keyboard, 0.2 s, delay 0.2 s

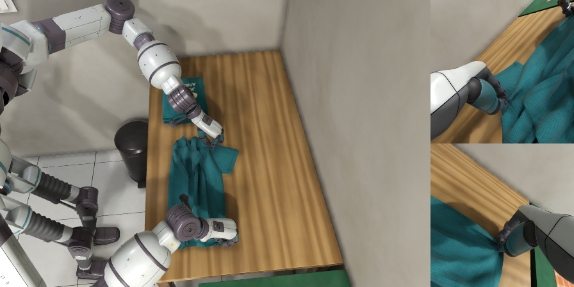R -9 1159 418, 1 100 0, 100 0 7, 0, tips 22 49 154, 31 66 155, 6 63 153. L -51 1159 820, 2 100 -1, -94 2 33, 0, tips 21 -47 154, 31 -62 155, 6 -61 155. Base. Camera 1181, -2 81 58, 100 3 0

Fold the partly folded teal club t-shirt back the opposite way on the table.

R> a1 r13 L> a1 r11 w1 q1
